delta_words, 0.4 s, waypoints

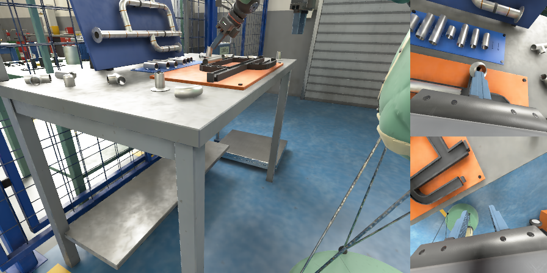R 372 2 1000, 0 100 0, 68 0 73, 46. L 39 60 1031, -57 77 30, 47 0 88, 0. Camera 943, 0 43 90, 100 -1 0

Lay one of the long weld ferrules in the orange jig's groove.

R left 1 near 1 L left 34 up 24 near 54 tipnear 3 tipright 5 open 46
